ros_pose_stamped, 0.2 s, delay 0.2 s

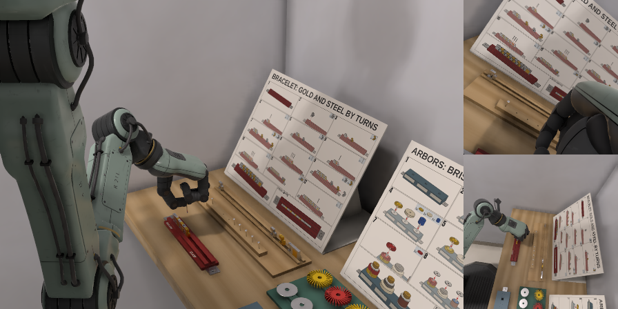R 390 312 73, 8 0 -100, 99 -7 8, 0, tips 22 47 129, 25 63 131, 8 53 83, -13 49 74. Camera -12 -724 756, 39 80 -45, 89 -45 -2
pose: {position: {x: 0.3902, y: 0.3121, z: 0.0732}, orientation: {x: 0.731, y: 0.681, z: 0.030, w: 0.030}}
gripper: {position: 0.0000}
thumb: {thumb_x: 0.0224, thumb_y: 0.0473, thumb_z: 0.1288}
index: {index_x: 0.0255, index_y: 0.0635, index_z: 0.1307}
middle: {middle_x: 0.0085, middle_y: 0.0529, middle_z: 0.0830}
ring: {ring_x: -0.0135, ring_y: 0.0495, ring_z: 0.0743}

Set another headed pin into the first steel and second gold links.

pose: {position: {x: 0.3763, y: 0.3138, z: 0.0721}, orientation: {x: 0.731, y: 0.681, z: 0.025, w: 0.027}}
thumb: {thumb_x: 0.0231, thumb_y: 0.0513, thumb_z: 0.1273}
index: {index_x: 0.0257, index_y: 0.0596, index_z: 0.1283}
middle: {middle_x: 0.0084, middle_y: 0.0528, middle_z: 0.0827}
ring: {ring_x: -0.0134, ring_y: 0.0491, ring_z: 0.0745}
